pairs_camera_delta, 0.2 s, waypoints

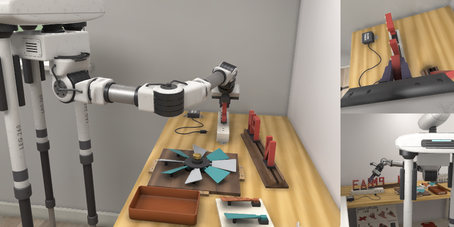R 238 -40 1458, 10 53 84, 99 5 -15, 18. Base. Camera 535, 1 -95 -31

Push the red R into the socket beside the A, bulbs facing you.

position x=+0 y=+8 z=+2 rotation rx=+0.0 ry=+0.1 rz=-0.1 grip=-18
